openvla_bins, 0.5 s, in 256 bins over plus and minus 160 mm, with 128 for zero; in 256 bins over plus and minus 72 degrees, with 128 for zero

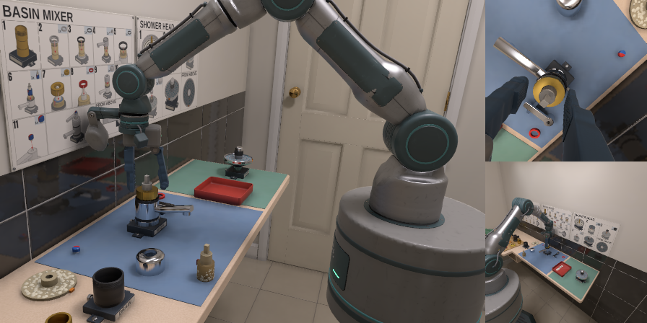R -259 57 957, -7 95 30, -99 -2 -17, 60. Base. Camera 472, 7 -95 -30

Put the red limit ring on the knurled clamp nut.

145 80 148 134 100 125 141 128 128 128
